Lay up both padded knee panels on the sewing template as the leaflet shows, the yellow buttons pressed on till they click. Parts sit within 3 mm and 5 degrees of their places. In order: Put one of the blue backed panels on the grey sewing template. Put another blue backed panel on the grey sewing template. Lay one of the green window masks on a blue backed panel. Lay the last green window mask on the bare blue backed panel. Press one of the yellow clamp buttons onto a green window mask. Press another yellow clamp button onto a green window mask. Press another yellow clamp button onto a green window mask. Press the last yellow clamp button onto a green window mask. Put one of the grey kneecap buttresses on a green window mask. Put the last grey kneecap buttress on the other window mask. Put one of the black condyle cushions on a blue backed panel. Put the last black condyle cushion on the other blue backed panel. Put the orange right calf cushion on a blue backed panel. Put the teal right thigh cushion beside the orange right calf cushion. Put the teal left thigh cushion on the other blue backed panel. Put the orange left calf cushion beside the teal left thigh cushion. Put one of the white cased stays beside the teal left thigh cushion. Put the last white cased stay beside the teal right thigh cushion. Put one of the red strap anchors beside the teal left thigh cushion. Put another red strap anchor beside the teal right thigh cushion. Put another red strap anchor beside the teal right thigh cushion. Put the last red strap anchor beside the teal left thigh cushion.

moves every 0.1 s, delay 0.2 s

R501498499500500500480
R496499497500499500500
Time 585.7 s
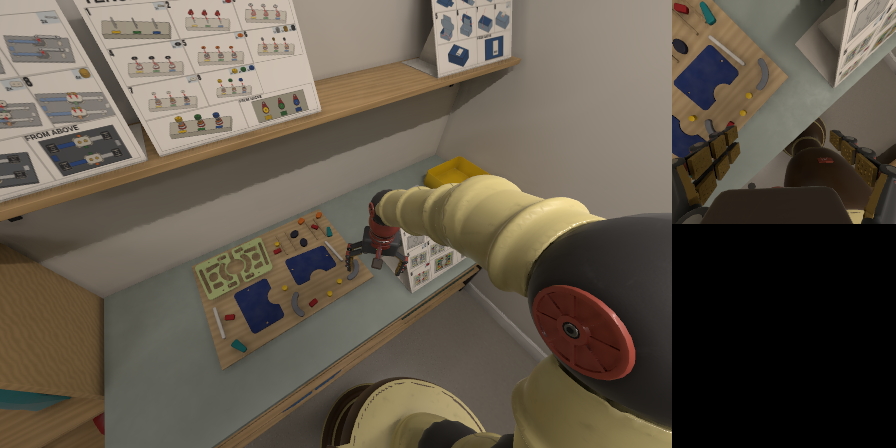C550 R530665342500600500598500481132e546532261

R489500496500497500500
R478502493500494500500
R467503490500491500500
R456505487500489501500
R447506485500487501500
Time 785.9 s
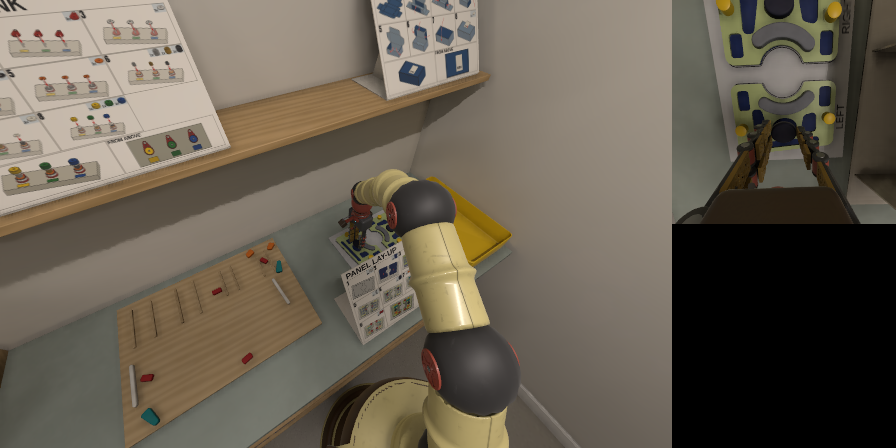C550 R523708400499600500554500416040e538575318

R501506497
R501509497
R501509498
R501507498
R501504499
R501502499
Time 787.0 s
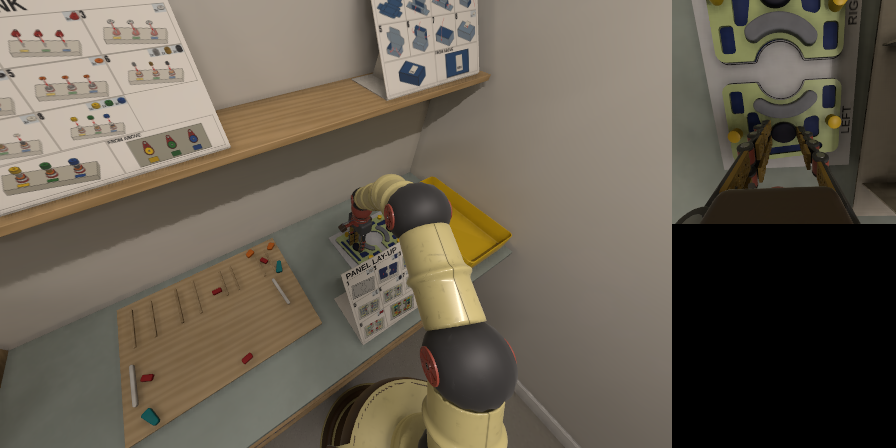C550 R523714400500600501554501416040e537577319

hold
R501499498500501500510
hold
R501498499500500500500
R501498499
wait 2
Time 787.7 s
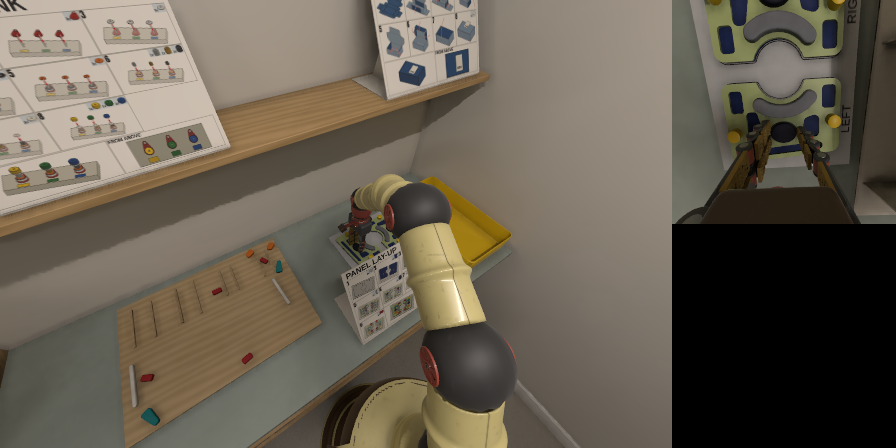C550 R524714400500600500553501415044e537578319

R501496499
R501493499
R500488499
R500484499
R494479498500498500500
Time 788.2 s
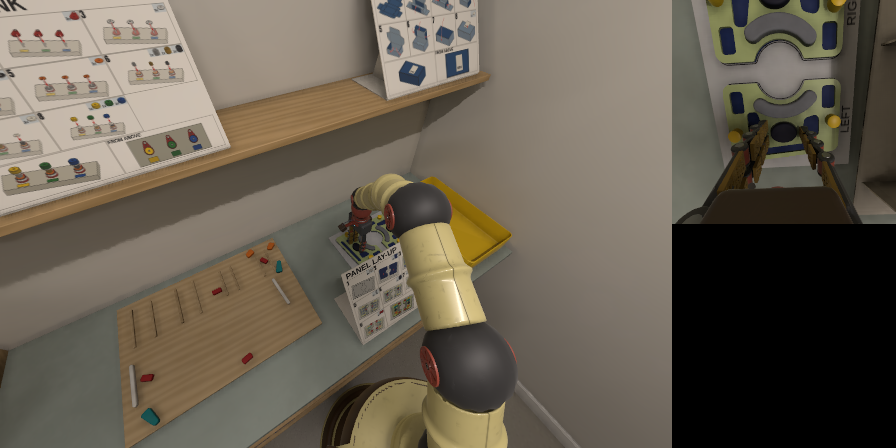C550 R524712400500600500553501415050e537576319

R484476497500495500500
R470477496500490500500
R457480496500484500500
R448483495500479500500
R441486495500476500500
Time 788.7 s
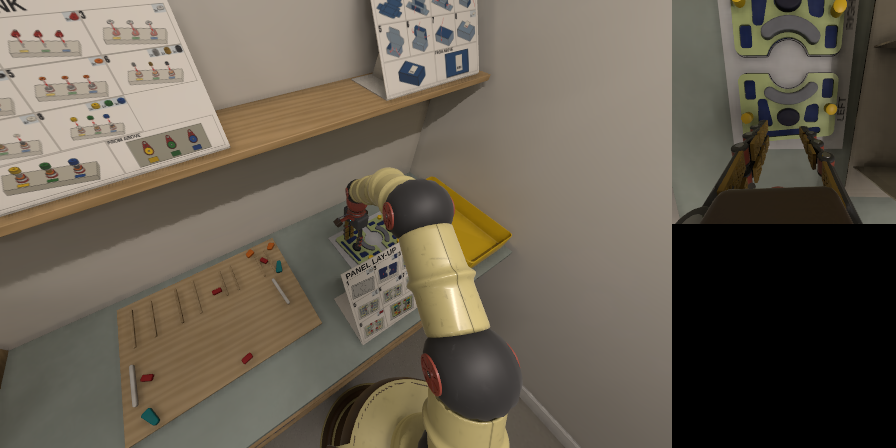C550 R517703399500600501559501420050e534572315

R439490493499474500500
R438492493500472500500
R439494493500472500500
R438495493500472501500
R438497493500472501500
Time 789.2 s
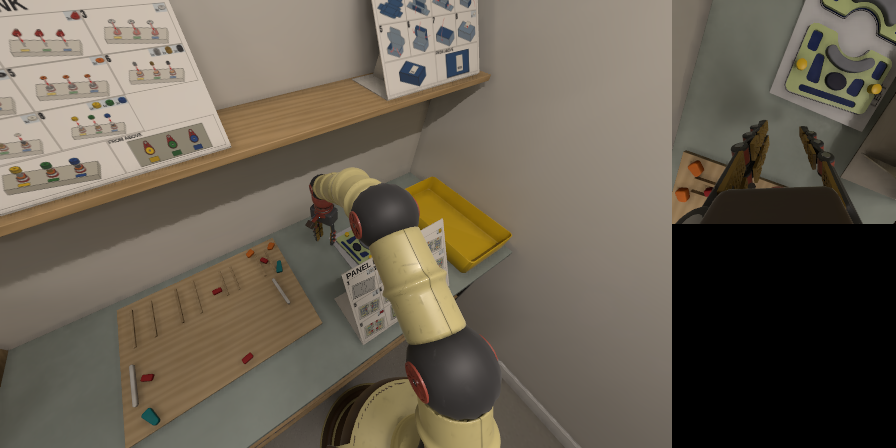C550 R487697397501600500588500453050e520573313

R438497494500472501500
R438500494500473501500
R438501494500473501500
R438503493500473501500
R438504493500474501500
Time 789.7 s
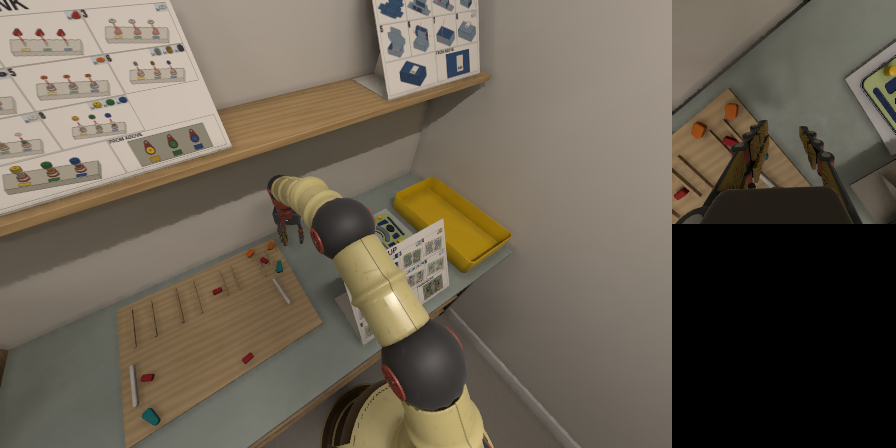C550 R454696394500600500600500501050e504581313

R441507493500476501500
R446509494500478501500
R455511494501482501500
R464513495501487501500
R476513496501492501500
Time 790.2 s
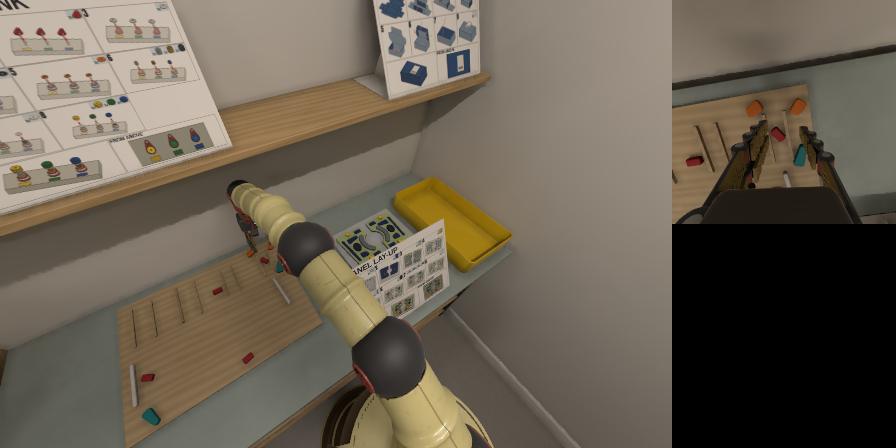C550 R423700391501600499589500546050e487599313

R487512497500496501500
R496507498
hold
R501498498
hold
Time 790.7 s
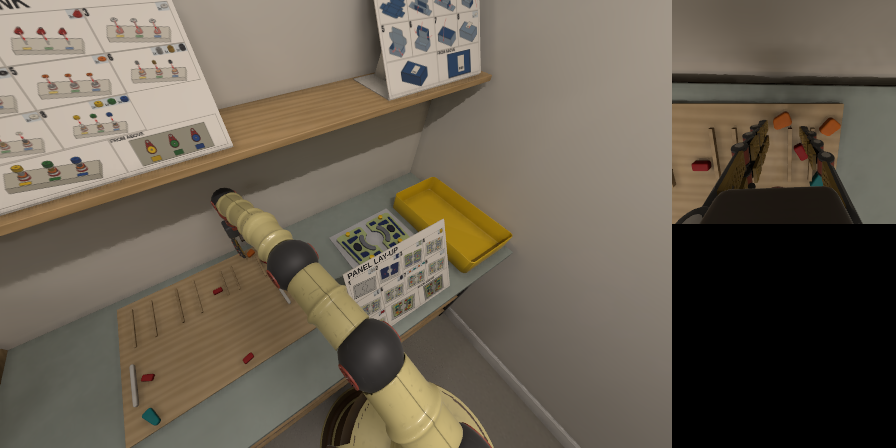C550 R411707389501600499582500558050e480613314

hold
hold
hold
hold
R501501499500499500495
R499504500
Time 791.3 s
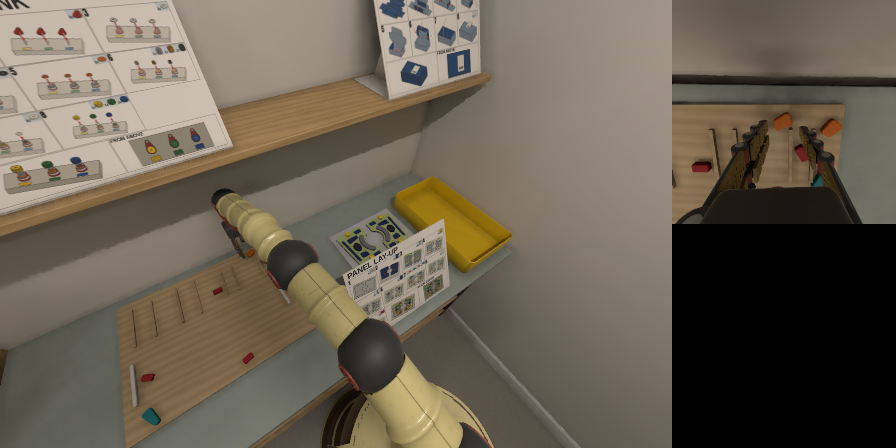C550 R411707390500600500582500557050e480613314

R499506500
R500506499
R501507498
R502506498
R502505498
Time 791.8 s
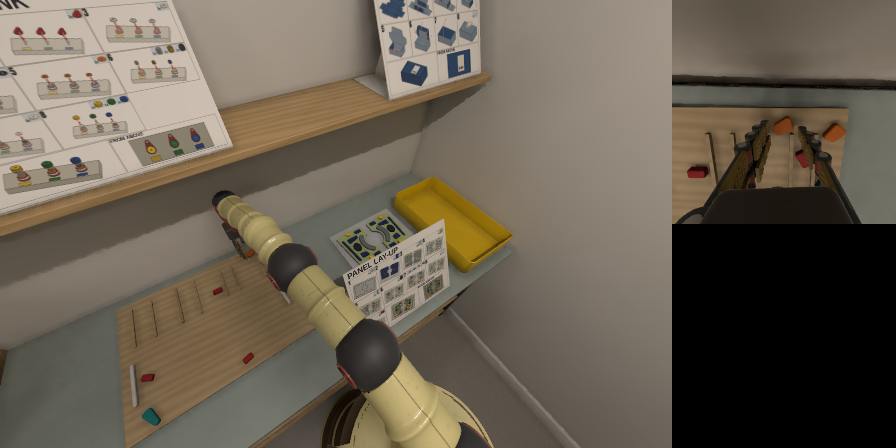C550 R410711390500600499581500558045e479617314

R502504498
R502503497
R502501497
hold
hold
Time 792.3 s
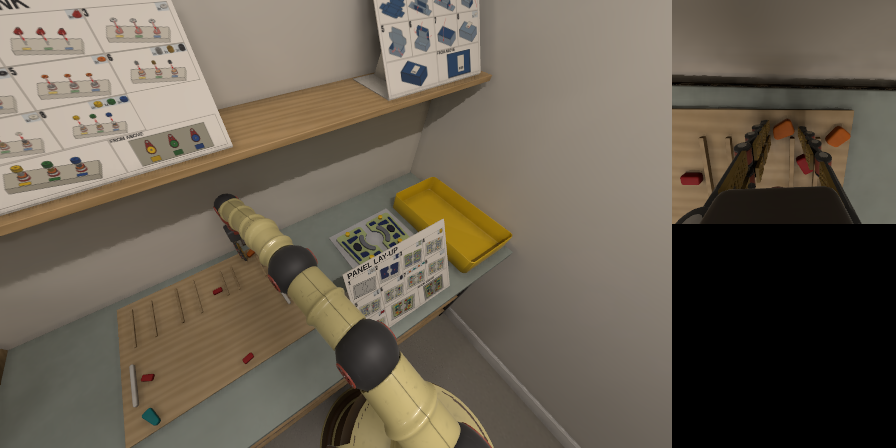C550 R410714390500600500581500558045e479619315

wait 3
R502498498500500501483
hold
R502497498
hold
hold
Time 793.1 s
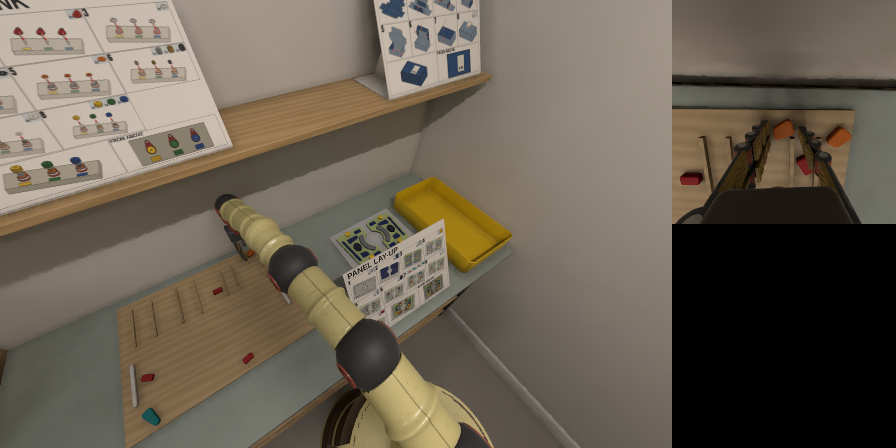C550 R410714390499600499581501558040e479619315

hold
hold
R502498497500500500491
R502496497
R502493498
R502488498
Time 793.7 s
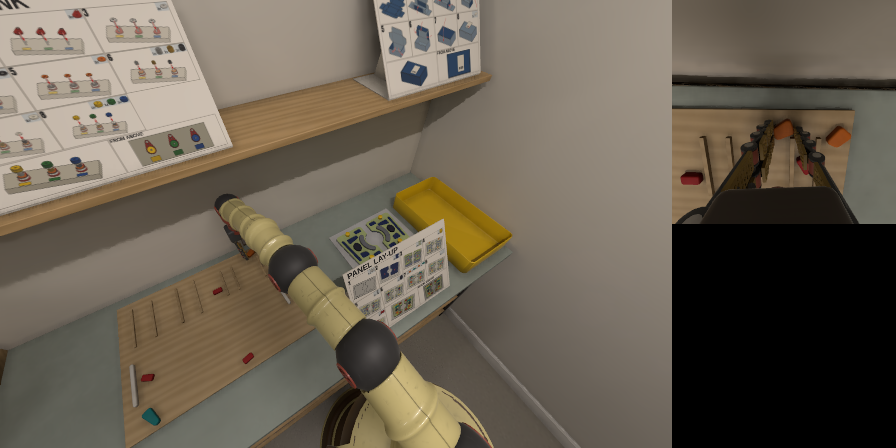C550 R410714390499600499581501558033e479619315

R504484498
R511481499501501500500
R522479501500502500500
R535478503500503500500
R547480505500503500500
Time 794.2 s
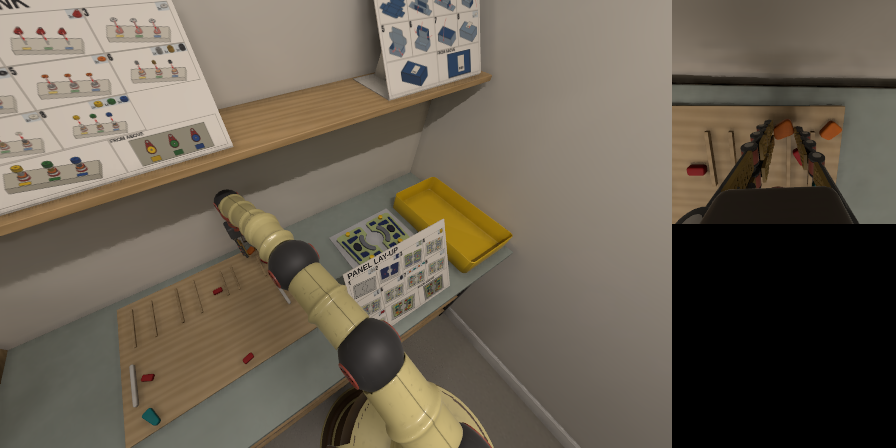C550 R414707391499600500582501557032e482610314

R556483507500503500504
R562485507499503499500
R565487508499503499500
R566490508500504499500
R567492508500504499500
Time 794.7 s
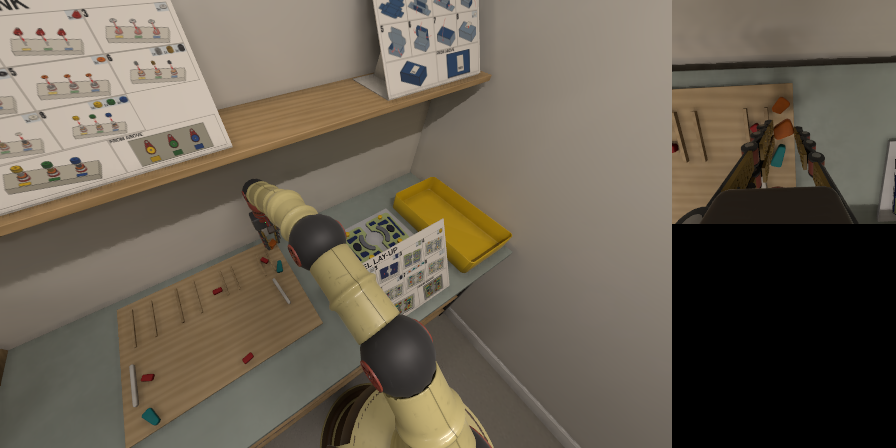C550 R439700395499600500585501553032e494593315

R567492508500504499500
R566493508500504499500
R566494508500504499500
R567496508500504499500
R567496509500504499500
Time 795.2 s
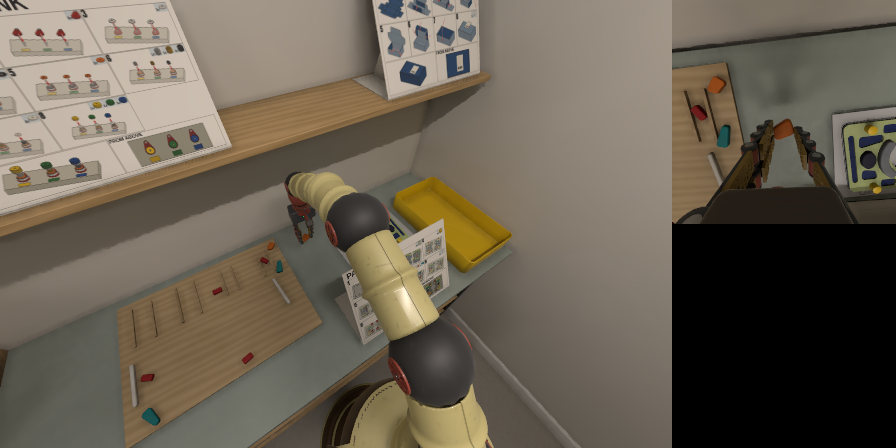C550 R472697400499600500588501547033e512580315

R567497509500505499500
R566498508500505499500
R566499508500505499500
R566500508500505499500
R567501509500505500500
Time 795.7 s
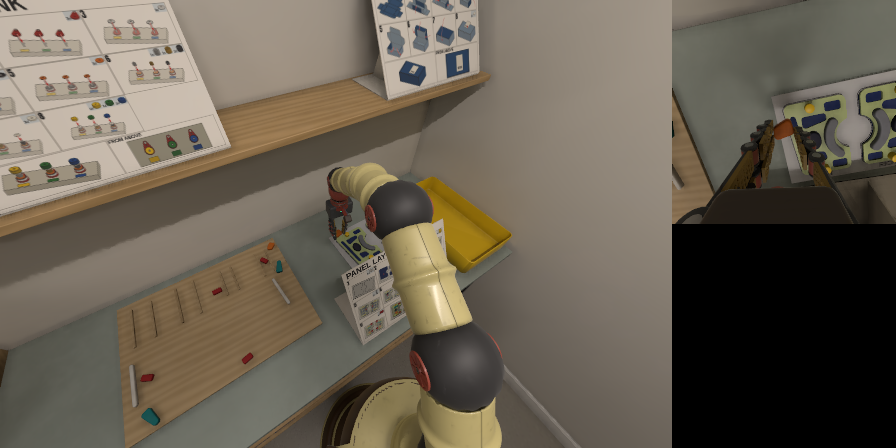C550 R510697405499600500592501538033e532574318

R567503508500505500500
R567504508500505499500
R566504508500505499500
R562506508501505499500
R557508507501504499500
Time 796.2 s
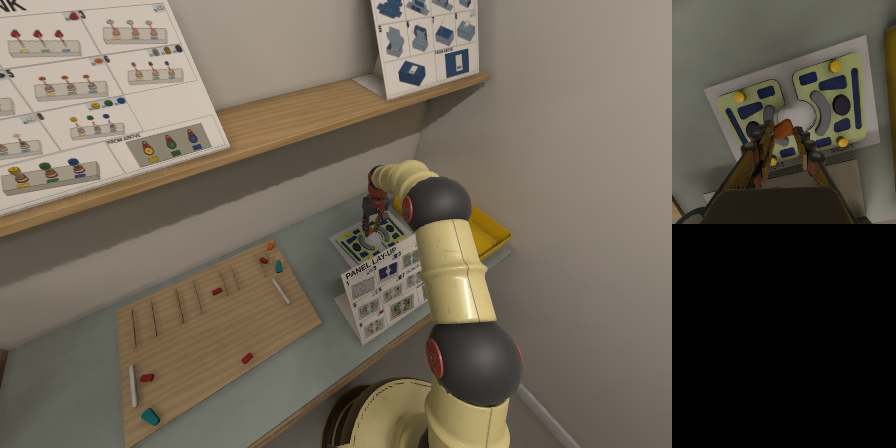C550 R541699410499600499595501531033e545575320

R549510505500504499500
R539510505500503499500
R527511503501503499500
R515510501
R507507499
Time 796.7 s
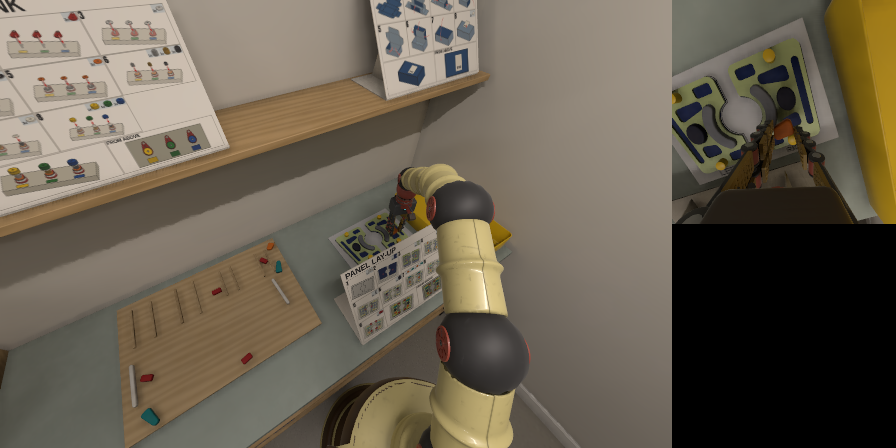C550 R566705414499600499597501524033e558581324

R502502499500500500500
hold
hold
hold
hold
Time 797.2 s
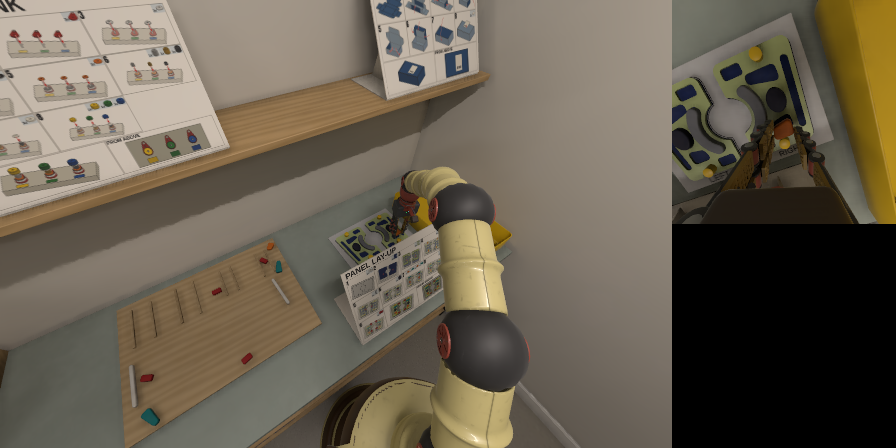C550 R569708415500600500597500523033e560583326

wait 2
R500502499
R500506499501499500500
R500509499
R501509499
R501507499
R501505499
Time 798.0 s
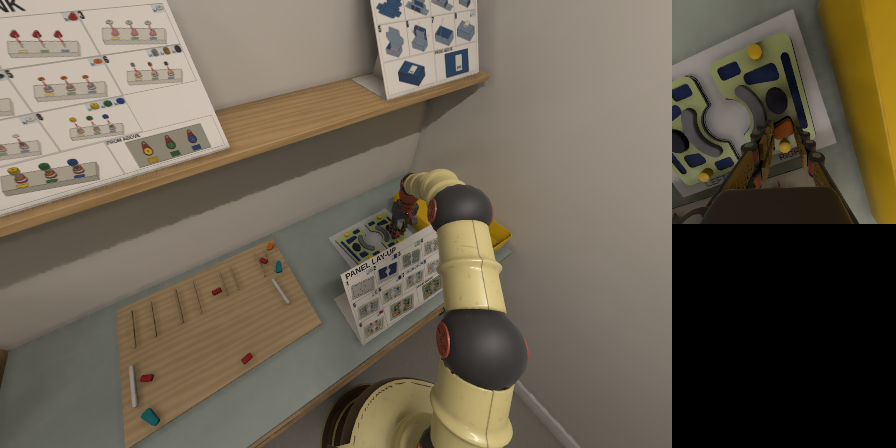C550 R569711415500600500597500524033e560584326

R500502499
hold
R501499498
hold
R501499499
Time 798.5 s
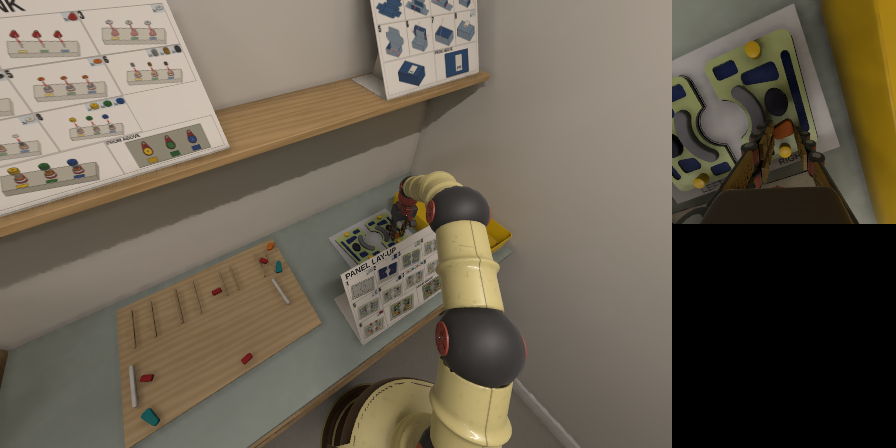C550 R569714415500600501597500524033e560586327

hold
hold
R500499499500500500510
R500499499500500500505
hold
hold
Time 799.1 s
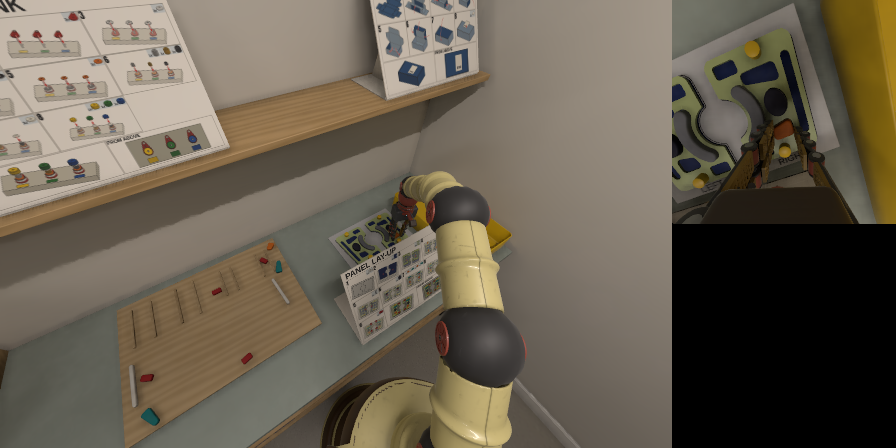C550 R569714415500600500597500524033e560587327

R501496498
R501492498
R501488499
R501485499
R501484499
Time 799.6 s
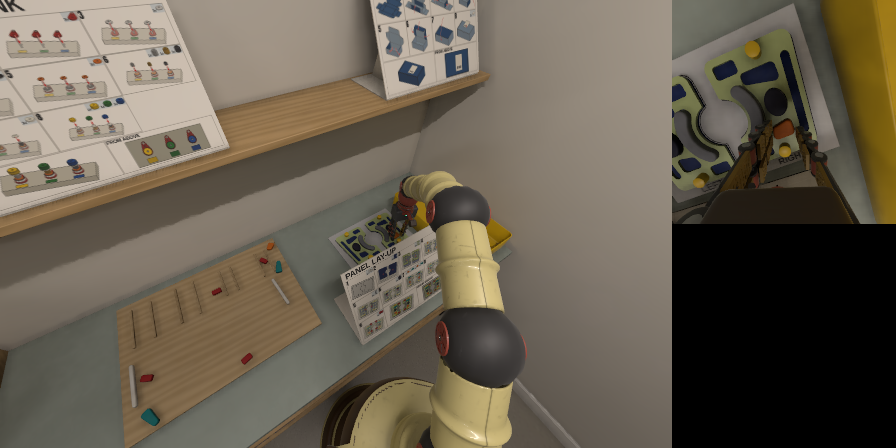C550 R569713415500600500597500524038e560586327

R501485499
R501489499
hold
R500497498
hold
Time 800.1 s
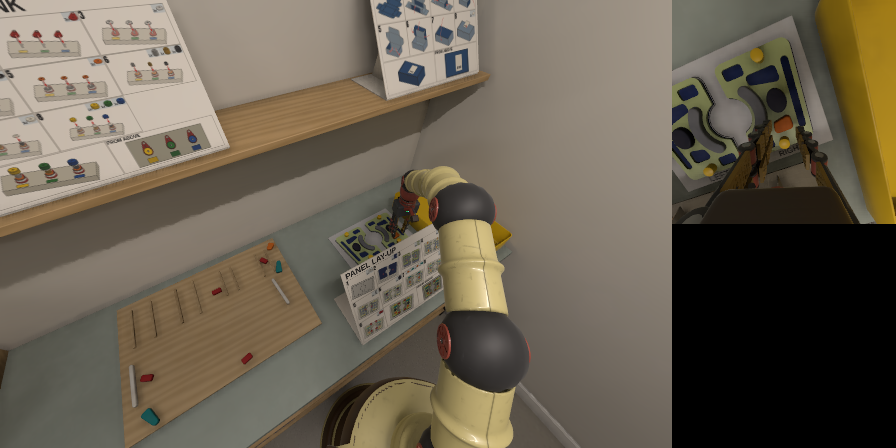C550 R569707415500600500597500524038e560582325

hold
R501498499
R500497499500500501526
R497492498500499501500
R490486495500498500500
R477482491501494500500
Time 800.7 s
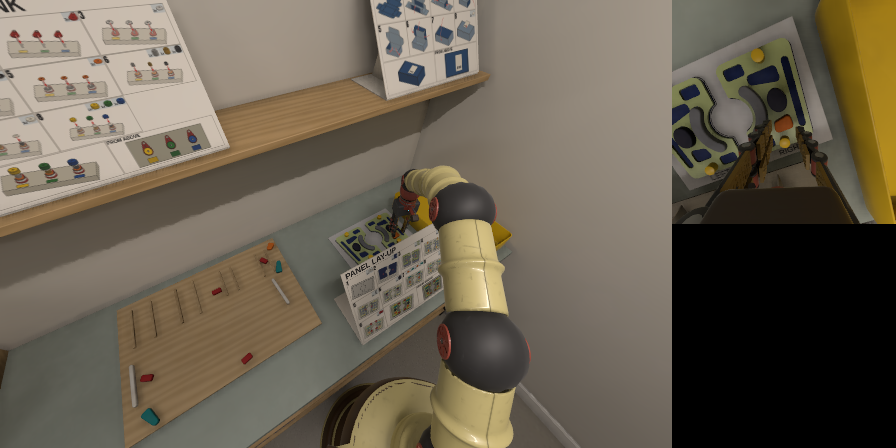C550 R568706415500600500597500524038e560582325

R464482487500490500500
R452484484500485500500
R443486482500481500500
R440490481500478500500
R440491481500477500500
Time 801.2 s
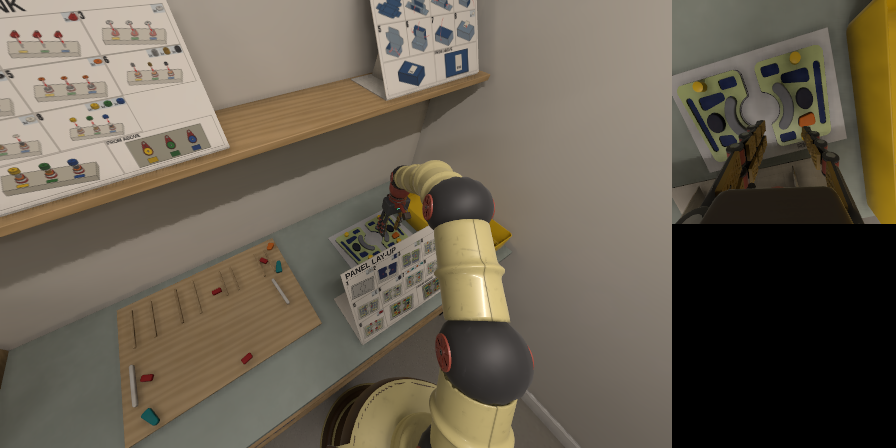C550 R554699410500600501593500537062e552575320

R440493480499477500500
R440494480499477501500
R440497480499477501500
R440497481500477501500
R440498480500476500500
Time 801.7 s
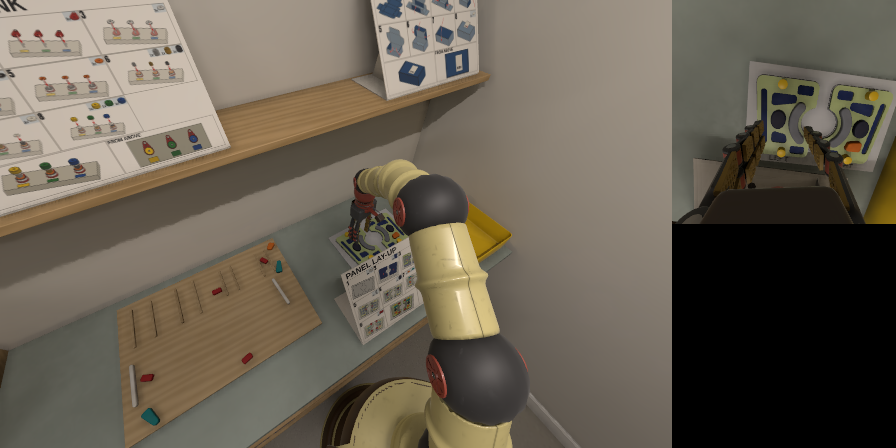C550 R523695401500600500570499571064e538569314

R440499480500476500500
R440500480500476501500
R440501481499477501500
R440502481499477501500
R440503481500477501500
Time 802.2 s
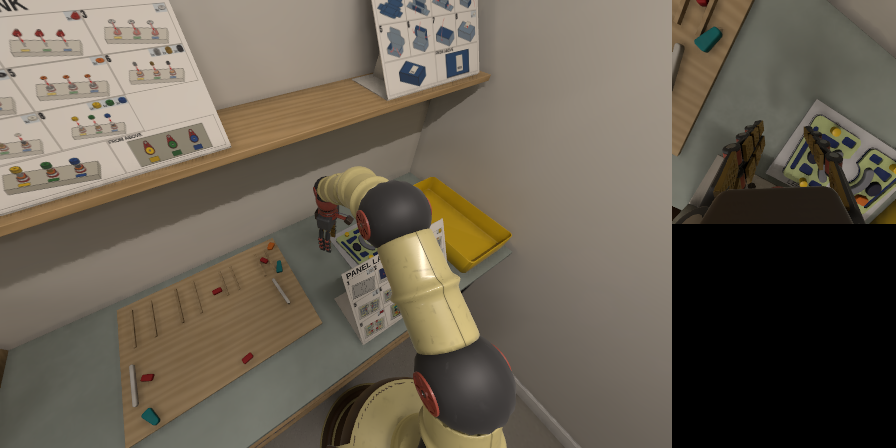C550 R491695391501600501534499594064e523568309

R440505481500477501500
R441507480500477501500
R445509482500479501500
R452511484500482501500
R462513487500487501500
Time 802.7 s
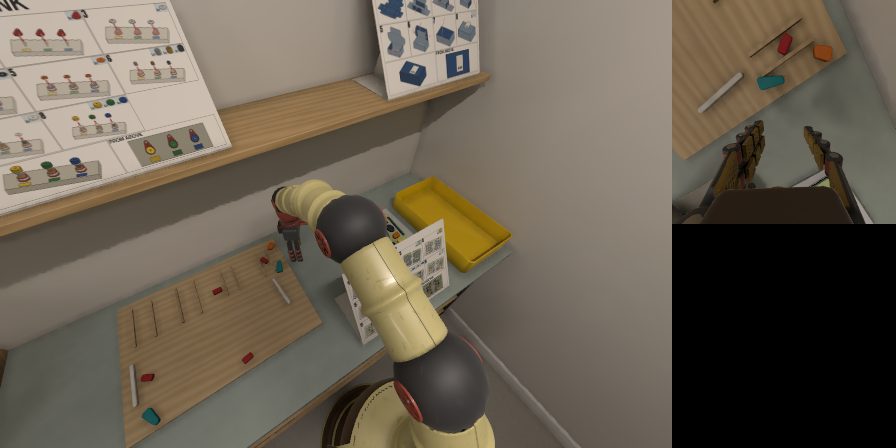C550 R457699380501600500489500599064e504575306

R472513490500491501500
R483512493500495501500
R492510496
R498505498
hold
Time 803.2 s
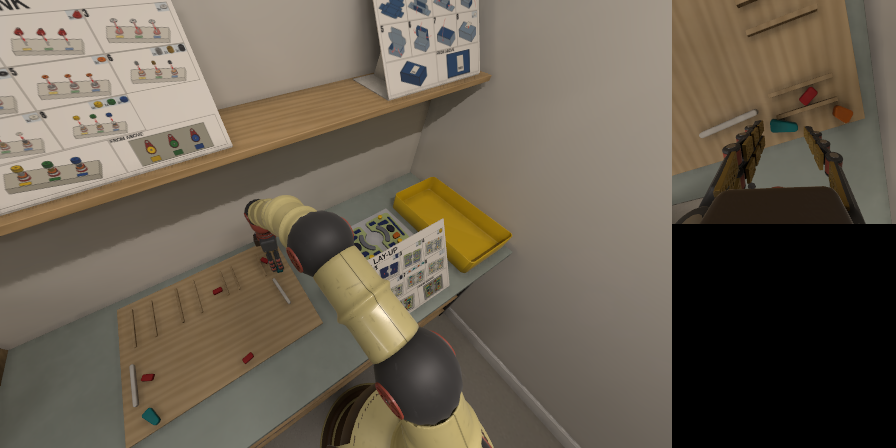C550 R441706375501600500470500596064e496581305

hold
hold
hold
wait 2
R508501501
R514504502
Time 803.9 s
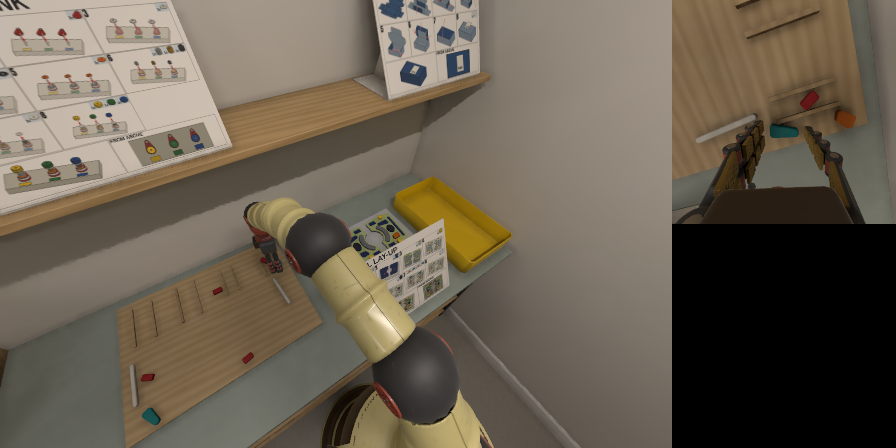C550 R440708375500600500470500596064e495582306

R514506502
R509505501
R505507500
R502508499
R501507498
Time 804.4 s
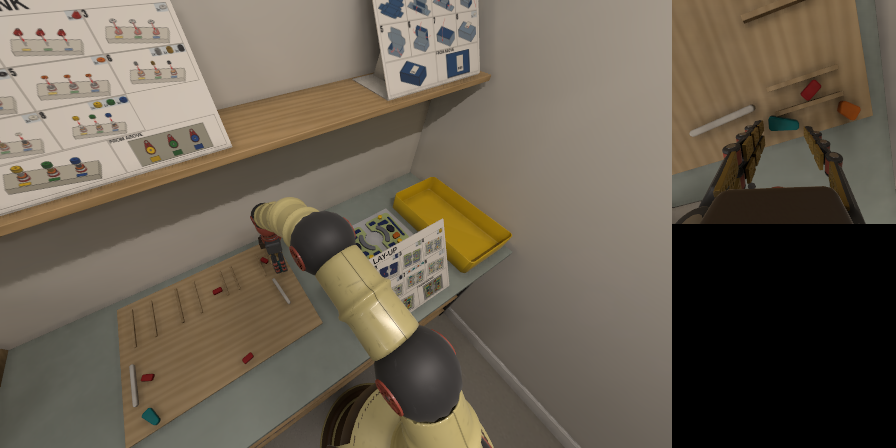C550 R444710376500600500471500596064e497582307

R500503499
R501501499500500501500
R501500499
hold
hold
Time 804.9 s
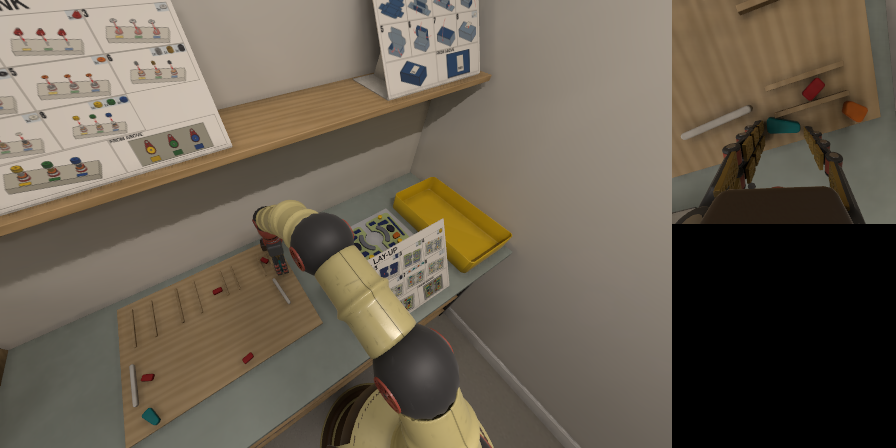C550 R445714377500600500470500596064e497584308

hold
hold
hold
R501498499500500500483
hold
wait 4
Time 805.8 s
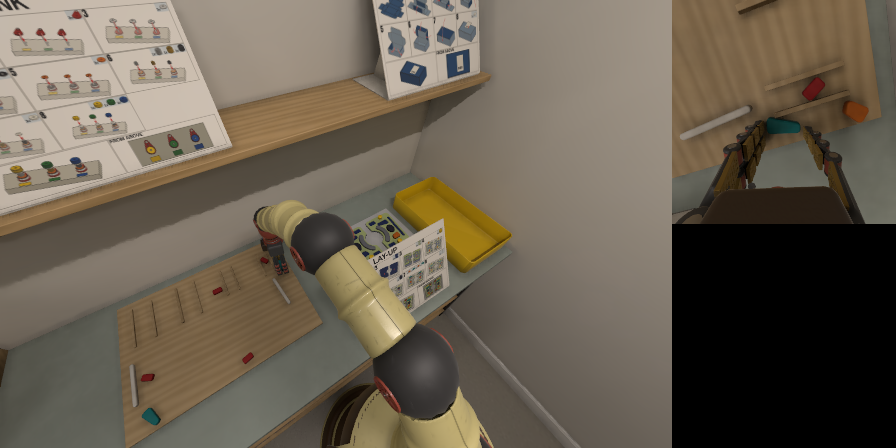C550 R445715377499600499470500596056e497585308

hold
R501498498500500500492
R501496498
R501493499
R501488500501500500504
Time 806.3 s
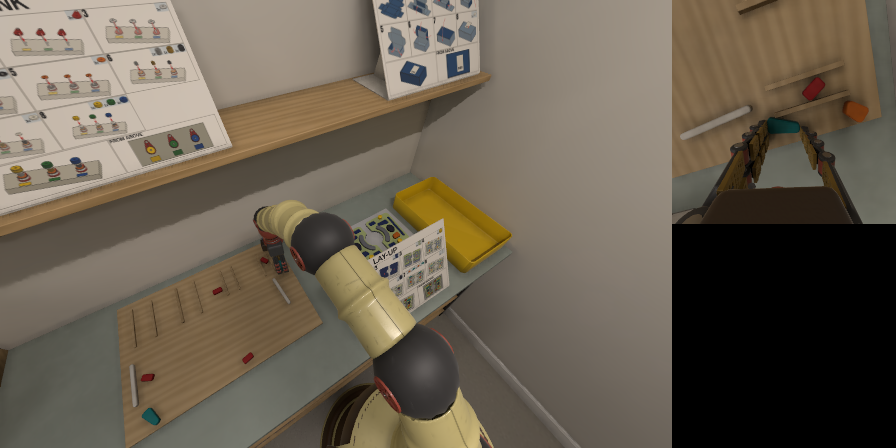C550 R445714376500600499470500596051e497584308

R502484500
R508480502500504500500
R516479507499509500500
R524479512500517500500
R531482515500526500500
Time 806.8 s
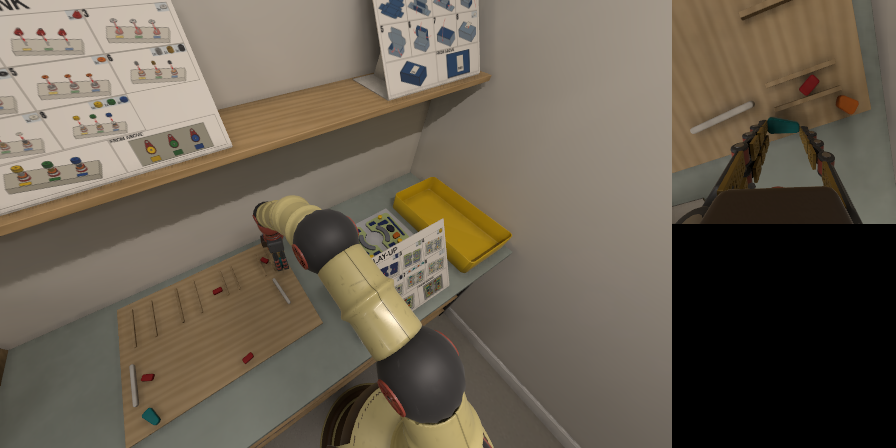C550 R448707379499600500476500597050e500580307

R535485517500533500500
R536487518500538500500
R536490518500541499500
R536491518500542499500
R536492518500542500500
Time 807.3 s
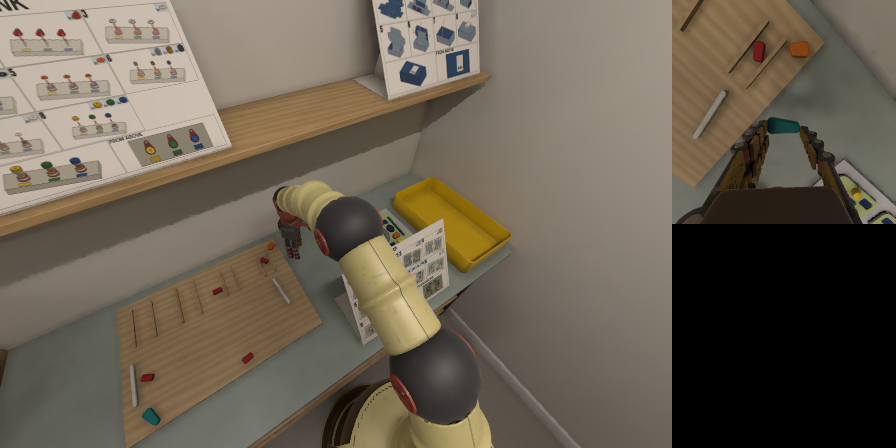C550 R463701387499600500528500596050e508576309

R536493518500542500500
R536494518500542499500
R535494518500542499500
R534495517500542500500
R534496517501542500500
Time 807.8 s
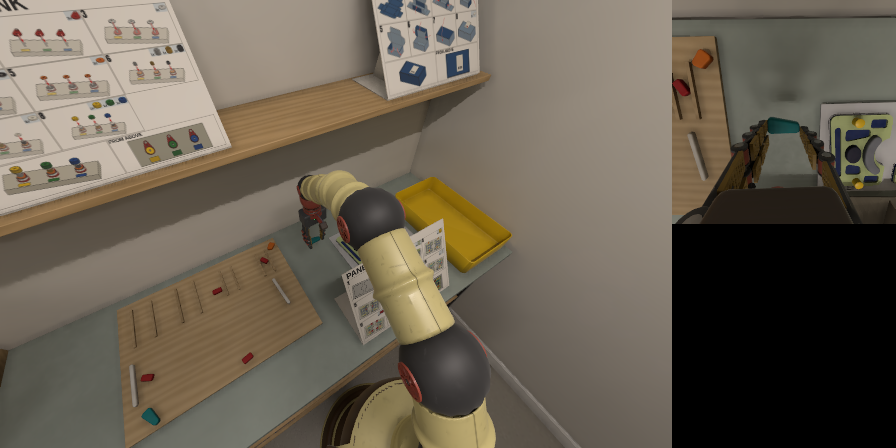C550 R481698397499600500587501549050e517575313

R535496517501543499500
R535496517500543499500
R534497517500542500500
R534498517500542500500
R535499517500543500500
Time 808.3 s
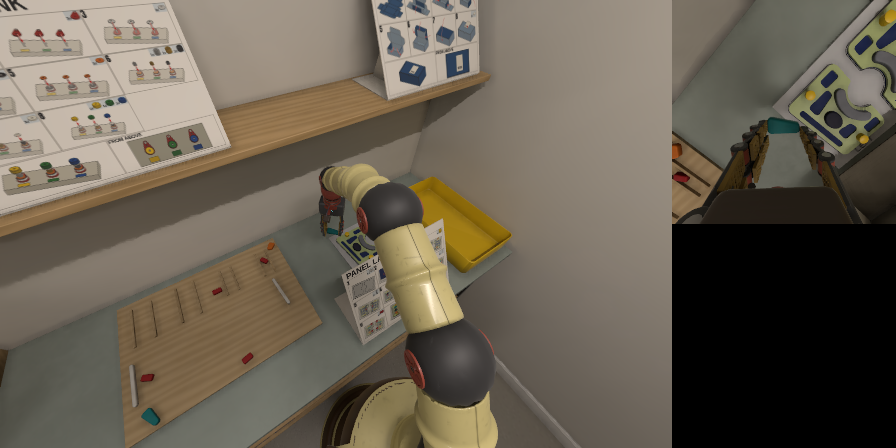C550 R499697407500600500597500474050e525576318

R534499517501543500500
R534498517501542500500
R535499516500542499500
R535500517500543500500
R534501517500543500500
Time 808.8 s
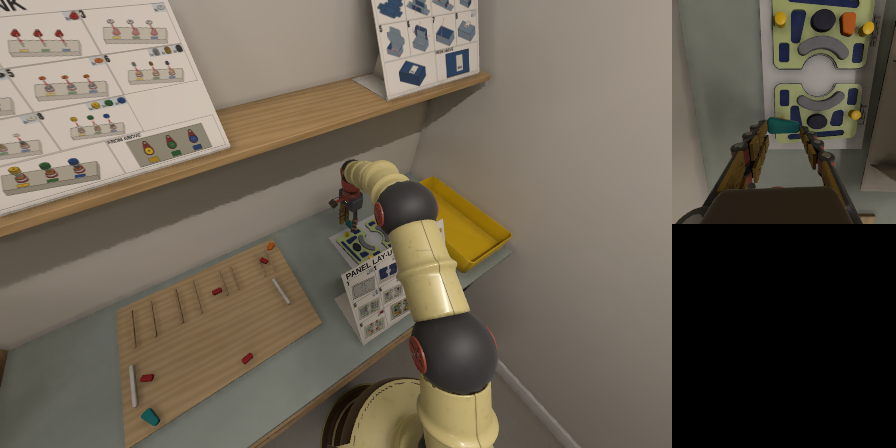C550 R516697416499600500551500414050e534580323

R535501517501542500500
R535502517501542499500
R536503517501542499500
R536504518500542500500
R535506517500540500500
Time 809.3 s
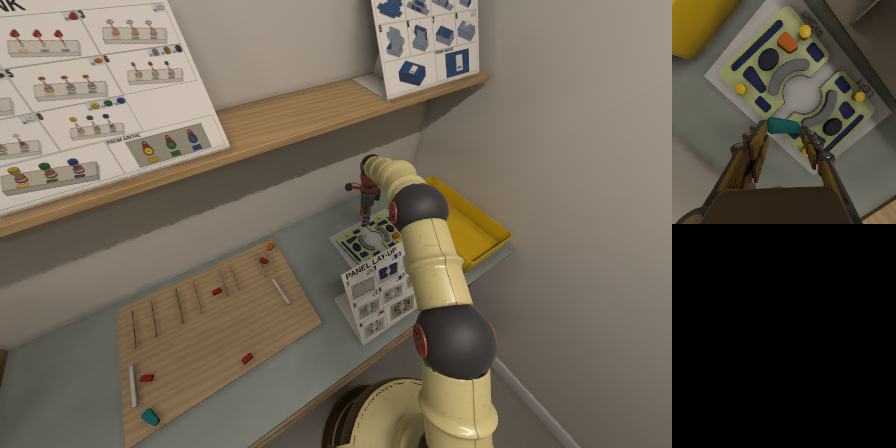C550 R534699426499600500476500403050e542586329

R533507516501536500500
R529508514501530499500
R524510511501524500500
R518511508501516500500
R512511504501508500500
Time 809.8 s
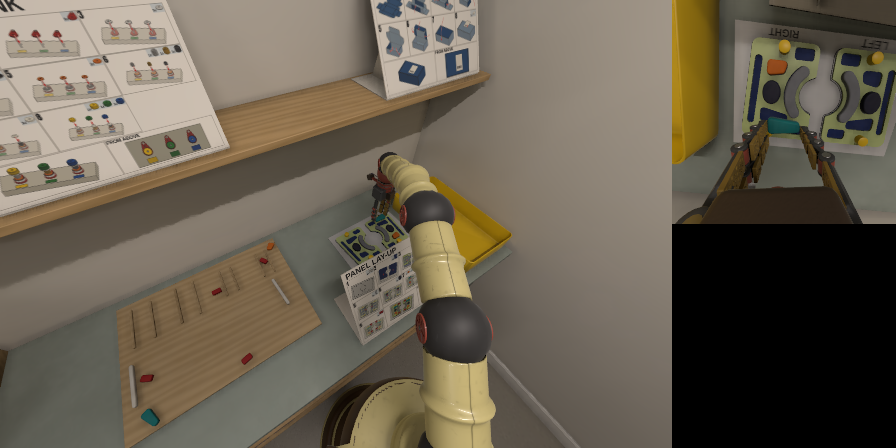C550 R550703435499600500423499437050e550597335

R506507502
hold
hold
R501497498
hold
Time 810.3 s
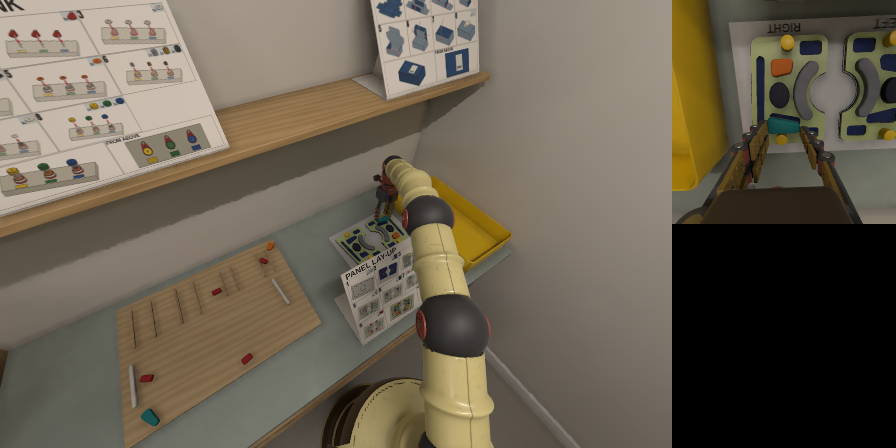C550 R554708437499600501416500445050e553603337

hold
hold
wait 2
R500502498499500500500
R499506497
R499509497
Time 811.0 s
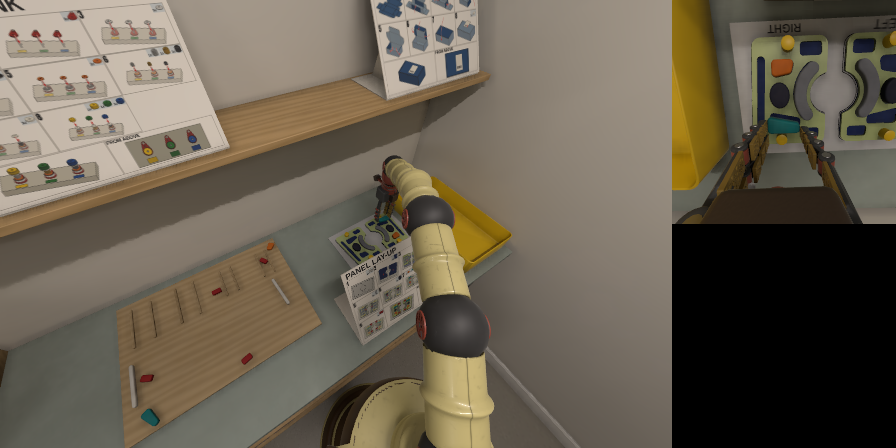C550 R554708437499600501416500445050e553602337

R500508498
R500507498
R501505498
R501502498
R501501498
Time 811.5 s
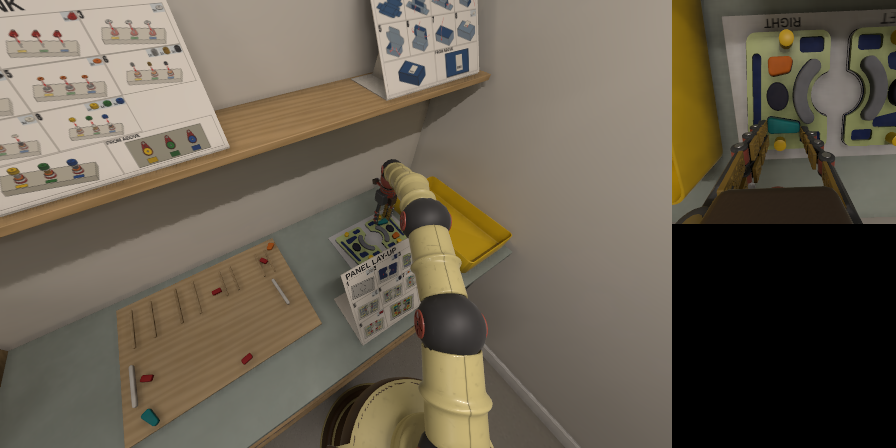C550 R554713437499600499416499445050e553606338

hold
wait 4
R500499498500500500510
R500499498500500500507
hold
hold
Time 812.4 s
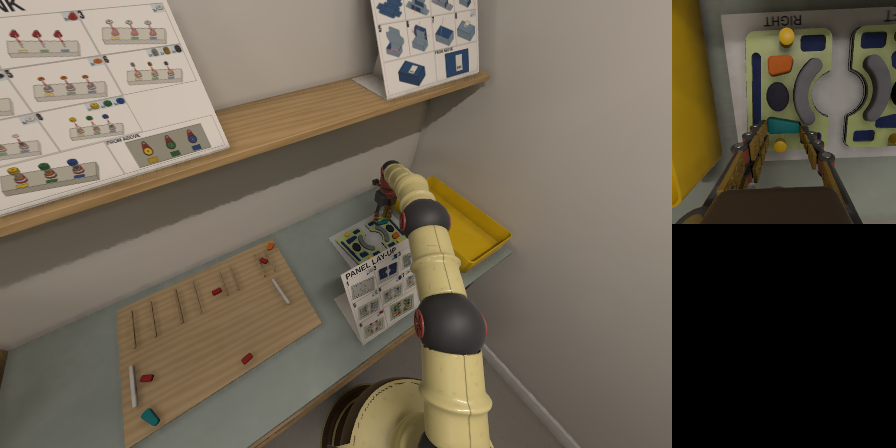C550 R554713437500600500416500445050e553606339

hold
hold
R501496498
R501493498
R501488498
